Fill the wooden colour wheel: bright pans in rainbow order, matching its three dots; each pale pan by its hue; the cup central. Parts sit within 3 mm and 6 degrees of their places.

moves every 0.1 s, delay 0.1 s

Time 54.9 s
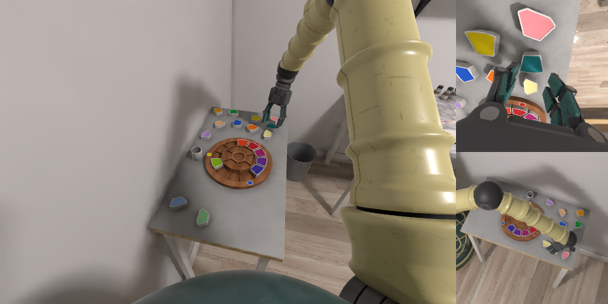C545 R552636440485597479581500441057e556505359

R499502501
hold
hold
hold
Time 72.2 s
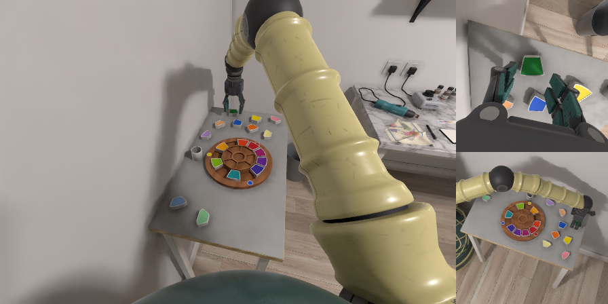C545 R507638470500600500597500476063e523524364

R498511499500499500500
R499510499
R499507500
R500503500
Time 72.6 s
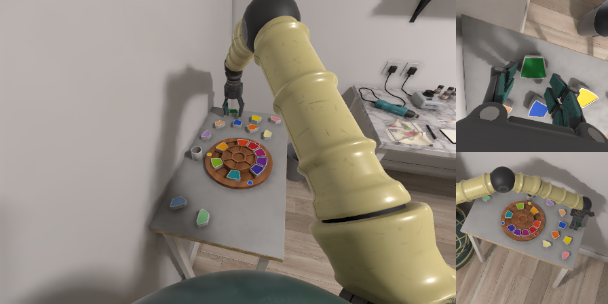C545 R506643469500600500597500477063e523526365

R500501500
R500500500500500500478
hold
hold
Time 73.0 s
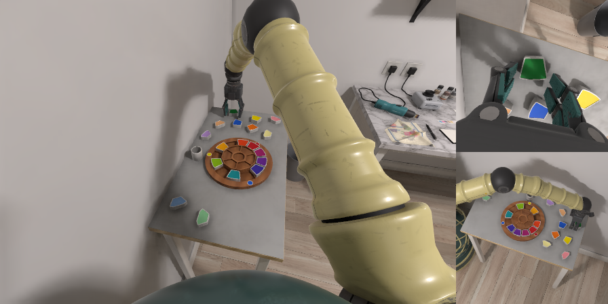C545 R506644469500600500597500477060e522527366

hold
R500498499
R500491499
R499483498500500500492
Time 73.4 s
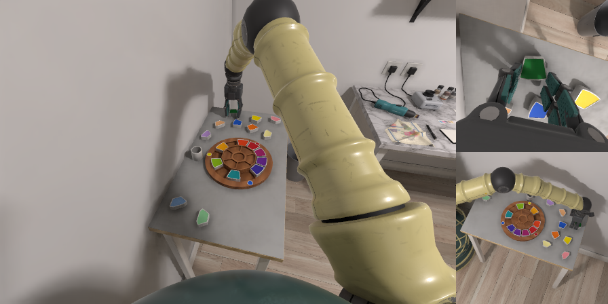C545 R506643469500600500597500477048e522527365

R498477491500502500500
R497477480500504500500
R495481467500507500500
R493488456500510500500
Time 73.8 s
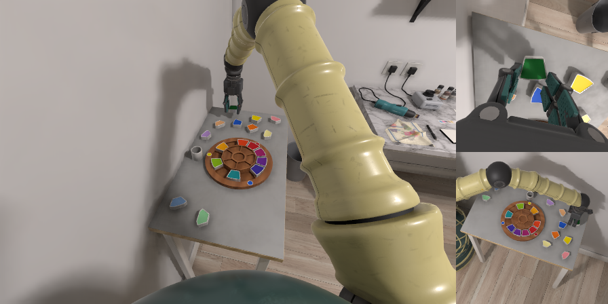C545 R505634463500600501596500473048e522518361

R491494449500511499500
R491497446499512499500
R492499444499512500500
R492499443499512500500
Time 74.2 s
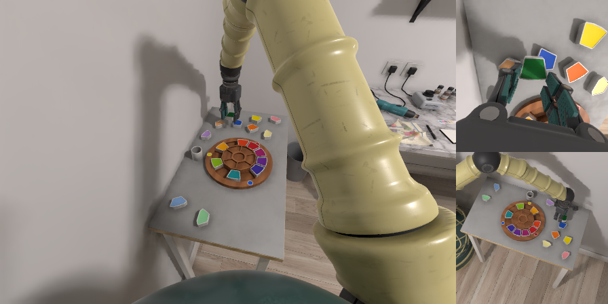C545 R502632441500600501590500457048e516502349

R491499443499513500500
R490499444499513500500
R490500444499512500500
R491500444499512500500
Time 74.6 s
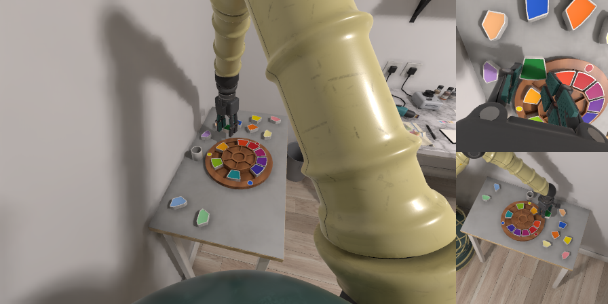C545 R499632417500600501581501441048e509489335

R491499444499512500500
R491499443499512500500
R491500443499512500500
R491501445499512500500e493483471
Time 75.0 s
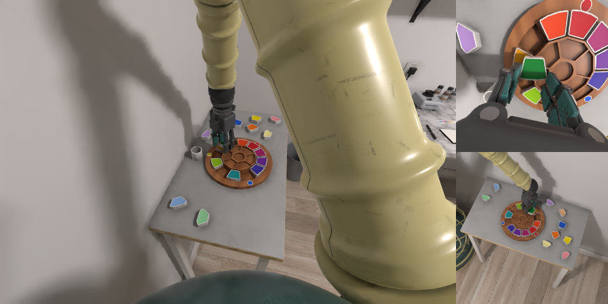C545 R495632392500600501569501427048e502480321

R492501451499511500500e501485478
R493502459499510500500e506487484
R494502469499507500500e508491491
R496503479499504500500
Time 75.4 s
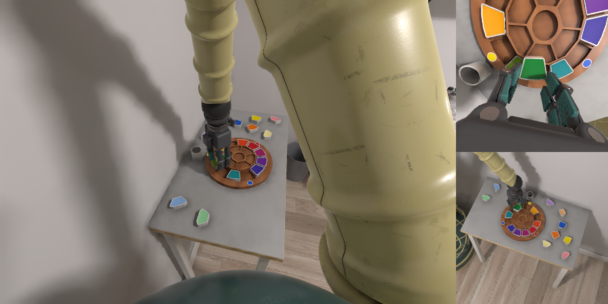C545 R492633372500600500556500417048e501474310

R498502490
R499502496500501500500
hold
R499501499
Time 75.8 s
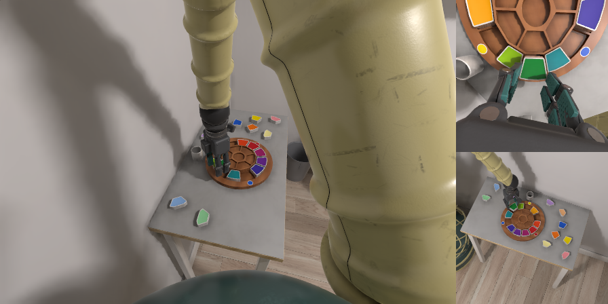C545 R491634368500600500554500416048e501472308

hold
R500500500
hold
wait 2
R500505500500499500500
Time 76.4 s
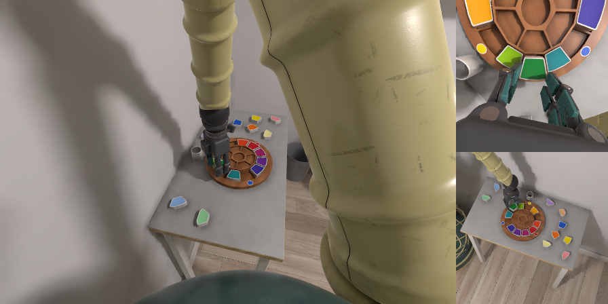C545 R491634368500600500554500416048e501473308

R501510499
R501512499
R500510499
R500507499
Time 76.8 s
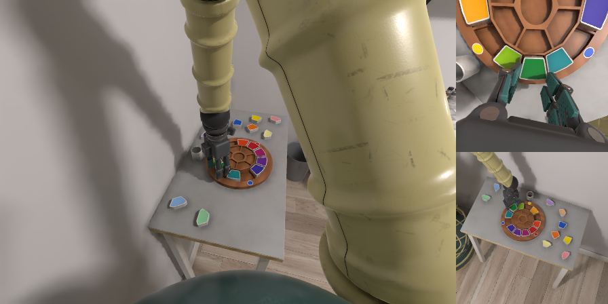C545 R492638368500600500555500416048e501474311

R500504500
R500502500
R500501500
hold
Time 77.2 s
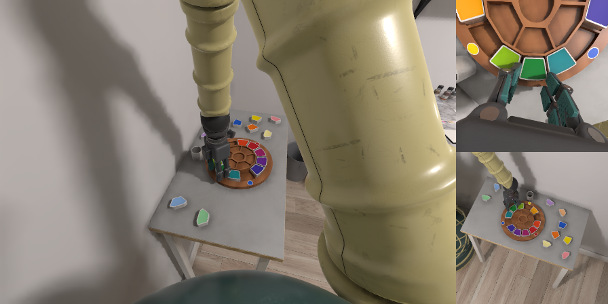C545 R492640368500600500555500416048e501476313

hold
hold
R500500500500500500510
R500500500500500500509
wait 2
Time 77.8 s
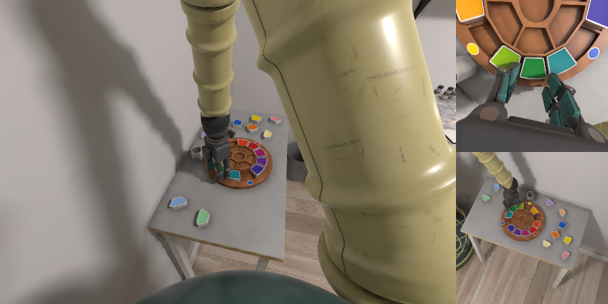C545 R492640368500600500555500416058e501476313

R500497500
R500491500
R502487504
R505488511500499500500
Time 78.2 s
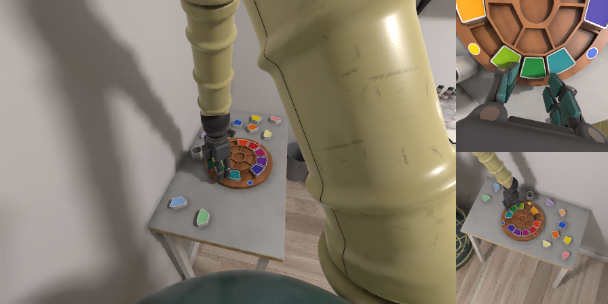C545 R492639368500600500555500416057e501475312

R510492521500498500506
R516495533500497500500
R520497541500497500500
R522498545500496500500
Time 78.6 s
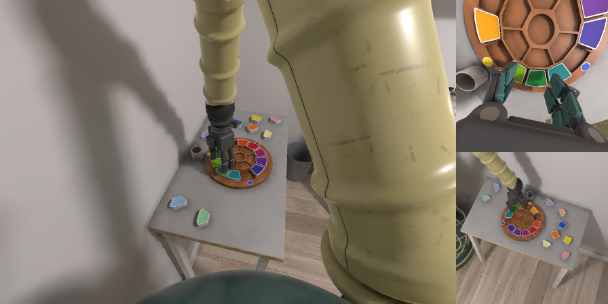C545 R496635377500600500557500418063e505474315

R523500547500496500500
R523500548500496500500
R523500548500496500500
R523500547501496499500
